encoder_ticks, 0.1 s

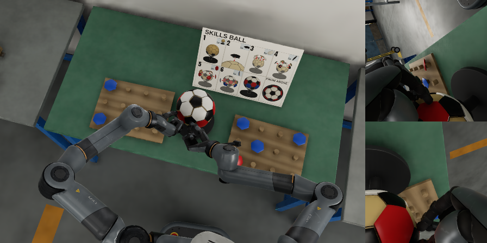R joints 62 51 -79 123 28 -32 -85, 545 98 983, 82 57 -6, -38 46 -80, 2, tips 15 33 123, 25 61 124, 6 44 73, -13 40 65. L joints 87 83 -111 103 -10 38 -4, 574 150 972, 71 -48 -51, 67 68 30, 20, tips 16 -21 123, 26 -71 125, 6 -45 64, -14 -43 57. Torso joints 631. Base. Camera 103 66 2334, 32 5 -95, 14 -99 0
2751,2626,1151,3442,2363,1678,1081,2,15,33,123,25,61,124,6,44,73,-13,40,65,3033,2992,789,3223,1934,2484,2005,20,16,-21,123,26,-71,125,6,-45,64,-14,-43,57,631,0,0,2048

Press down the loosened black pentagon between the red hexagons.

2716,2612,1159,3439,2284,1660,1089,3,17,33,123,25,61,124,6,44,73,-13,40,65,3033,2988,789,3219,1935,2484,2004,5,18,-33,121,25,-60,122,6,-45,65,-13,-43,57,631,0,0,2048
